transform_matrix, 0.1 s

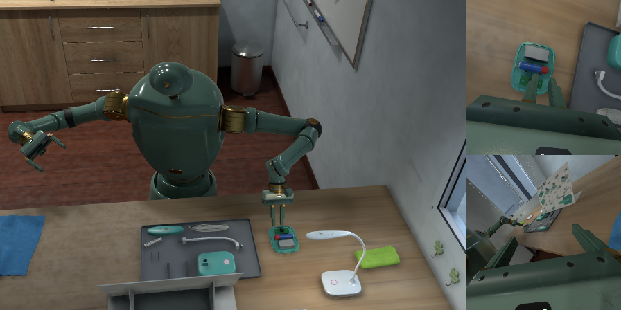R 404 -424 193, 52 85 -7, 77 -50 -40, 110. L 473 459 66, 49 12 -86, 28 -96 3, 21. Base. Camera 1839 399 1494, -77 -7 -63, -13 99 5
right matrix: 0.376 0.770 0.515 0.404 -0.151 -0.498 0.854 -0.424 0.914 -0.399 -0.071 0.193; gripper: 0.110
left matrix: 0.826 0.282 0.488 0.473 0.257 -0.959 0.120 0.459 0.502 0.026 -0.864 0.066; gripper: 0.021
base: 0.000 0.000 0.000

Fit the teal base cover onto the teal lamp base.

right matrix: 0.377 0.770 0.515 0.405 -0.151 -0.497 0.854 -0.424 0.914 -0.400 -0.071 0.193
left matrix: 0.827 0.276 0.489 0.503 0.248 -0.961 0.123 0.422 0.504 0.020 -0.864 0.079; gripper: 0.033
